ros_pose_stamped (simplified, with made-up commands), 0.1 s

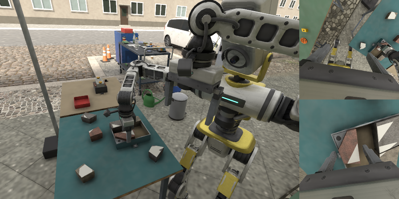R 353 -344 55, 0 0 -100, -42 -91 0, 78. L 403 -26 373, 0 0 -100, 0 -100 0, 110. Base. Camera 721 123 582, -66 -58 -48, -68 73 5
right_pose: {position: {x: 0.3526, y: -0.3441, z: 0.0552}, orientation: {x: 0.977, y: -0.215, z: 0.000, w: 0.002}}
right_gripper: {position: 0.0777}
left_pose: {position: {x: 0.4026, y: -0.0264, z: 0.3732}, orientation: {x: 1.000, y: 0.000, z: 0.000, w: 0.000}}
left_gripper: {position: 0.1100}
base: {forward: 0.0000, left: 0.0000, turn_left: 0.000}

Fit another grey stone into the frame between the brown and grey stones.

right_pose: {position: {x: 0.3534, y: -0.3432, z: 0.0657}, orientation: {x: 0.977, y: -0.215, z: 0.000, w: 0.003}}
left_pose: {position: {x: 0.4026, y: -0.0264, z: 0.3733}, orientation: {x: 1.000, y: 0.000, z: 0.000, w: 0.000}}
base: {forward: -0.0001, left: 0.0000, turn_left: 0.000}
